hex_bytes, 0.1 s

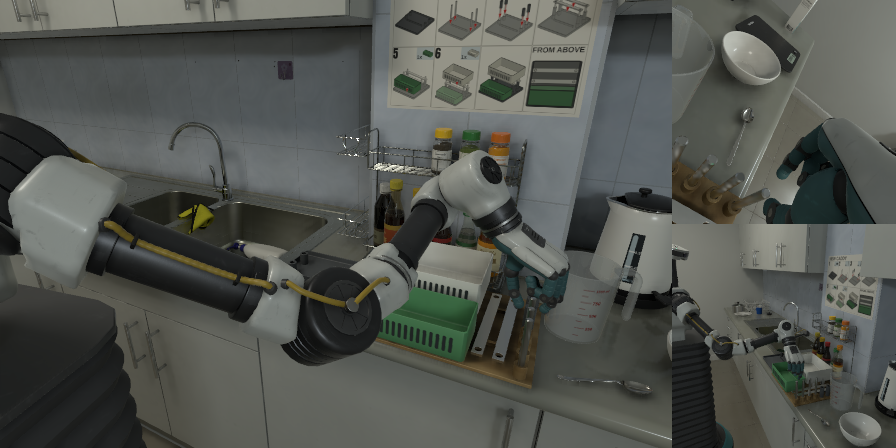R 306 374 567, 3 100 -2, 89 -3 -46, 11, tips 16 27 124, 16 64 125, 6 43 73, -10 40 66, -21 39 59. Base. Camera 1376, 0 38 92, 100 1 0

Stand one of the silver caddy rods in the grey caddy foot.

800800800800800800DD37F37C38097F6847811800800800800800800800800800800800800
